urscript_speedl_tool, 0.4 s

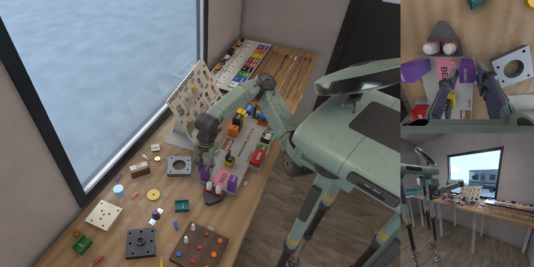R 19 923 770, -1 100 0, -89 0 45, 39. Base. Camera 1814, 0 69 73, 100 0 0

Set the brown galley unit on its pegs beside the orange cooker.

speedl(in_tool([0.032, 0.114, -0.100, 0.01, -0.01, 0.20]), a=5)
rq_move(146)
set_base([0.000, 0.000, 0.000])
